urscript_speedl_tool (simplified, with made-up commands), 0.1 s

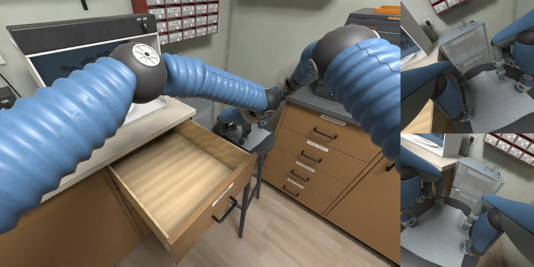R 285 559 770, -10 99 -11, -70 1 71, 27, tips 21 29 198, 36 91 203, 11 72 101, -19 69 90. L 168 560 653, 11 99 9, 70 -1 -72, 42, tips 20 -29 198, 37 -125 200, 11 -70 106, -18 -66 93. Camera 1325, 0 64 77, 100 0 0

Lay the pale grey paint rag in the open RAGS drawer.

right: speedl(in_tool([0.000, 0.000, 0.000, 0.00, 0.00, 0.00]), a=5)
right: rq_move(208)
right: set_thumb([0.000, 0.000, 0.000])
right: set_index([0.000, 0.000, 0.000])
right: set_middle([0.000, 0.000, 0.000])
right: set_ring([0.000, 0.000, 0.000])
left: speedl(in_tool([0.000, 0.000, 0.000, 0.00, 0.00, 0.00]), a=5)
left: rq_move(196)
left: set_thumb([0.005, 0.009, -0.002])
left: set_index([0.000, 0.000, 0.000])
left: set_middle([0.000, 0.000, 0.000])
left: set_ring([0.000, 0.000, 0.000])
